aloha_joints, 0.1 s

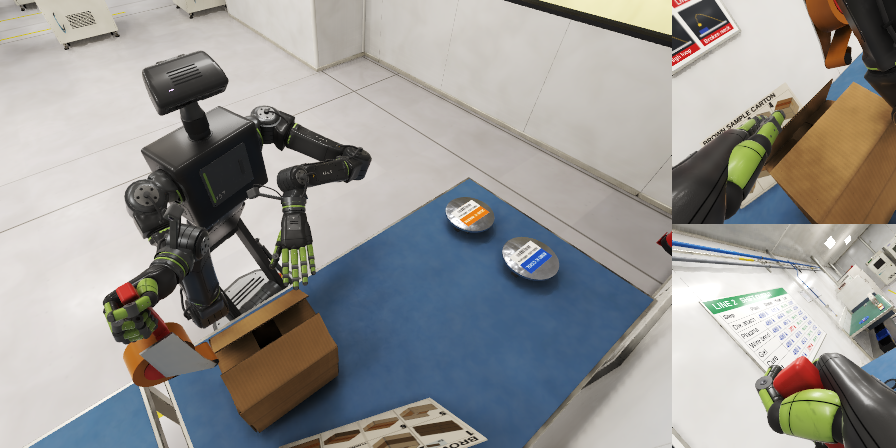R joints 52 13 2 121 -50 -82 88, 493 -440 1373, 91 -41 1, -40 -88 25, 0, tips 52 69 90, 19 33 75, 6 31 76, -8 27 75, -19 27 75. L joints 73 20 -65 120 48 -74 50, 419 -93 1100, 12 -28 -95, -70 66 -28, 29, tips 56 -104 74, 27 -144 97, 4 -153 102, -18 -144 98, -39 -120 89. Torso joints 459. Base. Camera 856 -420 1851, -43 51 -75, 79 61 -3
[1.276, 0.345, -1.130, 2.088, 0.846, -1.296, 0.881, 0.31, 0.056, -0.104, 0.074, 0.027, -0.144, 0.097, 0.004, -0.153, 0.102, -0.018, -0.144, 0.098, -0.039, -0.120, 0.089, 0.915, 0.224, 0.037, 2.108, -0.871, -1.426, 1.528, 0.00, 0.052, 0.069, 0.090, 0.019, 0.033, 0.075, 0.006, 0.031, 0.076, -0.008, 0.027, 0.075, -0.019, 0.027, 0.075, 0.459, 0.000, 0.000, 0.000]

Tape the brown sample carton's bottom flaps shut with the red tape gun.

[1.264, 0.229, -1.189, 1.948, 0.731, -1.223, 0.842, 0.30, 0.056, -0.104, 0.074, 0.026, -0.143, 0.097, 0.004, -0.153, 0.102, -0.018, -0.145, 0.098, -0.040, -0.123, 0.085, 0.905, 0.240, 0.060, 2.095, -0.887, -1.423, 1.525, 0.00, 0.050, 0.078, 0.082, 0.019, 0.034, 0.072, 0.006, 0.032, 0.073, -0.008, 0.027, 0.072, -0.018, 0.028, 0.072, 0.459, 0.000, 0.000, 0.000]
